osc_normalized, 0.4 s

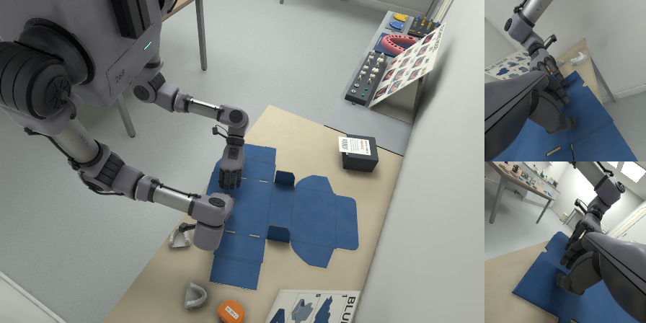R 275 -44 26, -4 28 -96, -12 95 29, 19, tips 17 34 122, 22 69 125, 5 68 125, -13 69 122, -33 70 109. L 264 75 24, 3 -27 -96, -12 95 -27, 27, tips 16 -26 125, 22 -69 126, 5 -69 125, -13 -69 122, -33 -70 109. Base. Camera 479 -512 944, -16 59 -79, 96 29 3

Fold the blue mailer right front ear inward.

[-0.002, -0.001, -0.002, 0.031, -0.002, -0.003, 0.11, -0.011, -0.052, 0.002, 0.000, 0.000, 0.000, 0.000, 0.000, 0.000, 0.000, 0.000, 0.000, 0.000, 0.000, 0.000, -0.017, 0.144, 0.164, -0.186, -0.022, -0.013, -0.08, -0.007, 0.031, -0.005, 0.002, -0.019, 0.000, 0.000, -0.015, -0.001, 0.002, -0.018, 0.000, -0.008, -0.012, 0.000, 0.000, 0.000, 0.000]
